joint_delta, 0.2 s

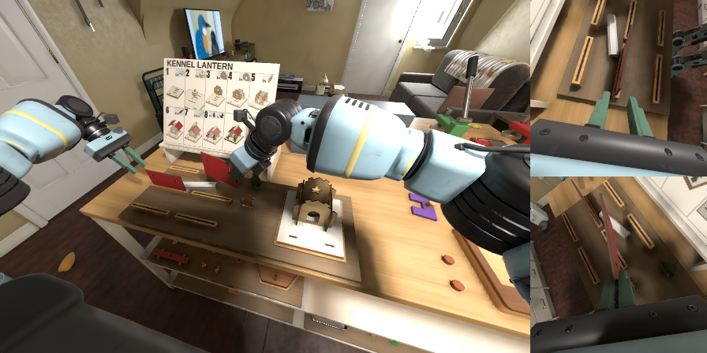R joints 125 -2 -91 73 99 -57 3, 535 191 953, 10 56 -83, 94 -32 -10, 3. L joints 114 58 -79 34 118 -104 -110, 543 546 901, 0 -60 -80, -100 0 -1, 28. Torso joints 359. Base. Head 15 42. Camera 211 22 1267, 72 19 -67, 26 -97 0

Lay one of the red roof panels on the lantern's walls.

R520529481555477498637497 L500500500501500500500500 B500500500
